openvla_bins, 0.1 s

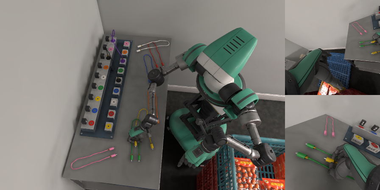R -47 308 1466, 2 78 63, -100 1 2, 4, tips 18 33 107, 19 59 109, 7 45 63, -10 43 56, -22 42 51. L 224 306 1090, 2 52 86, 86 -45 25, 72, tips 15 12 123, 16 -105 124, 6 -43 74, -10 -40 66, -22 -39 60. Base. Camera 1412, -2 -52 -86

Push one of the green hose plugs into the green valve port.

128 128 128 128 128 128 24 128 126 128 128 131 128 128 128 129 128 128 129 128 128 128 128 128 128 128 128 128 190 128 128 128 128 128 128 128 128 128 128 128 128 128 128 128 128 128 128
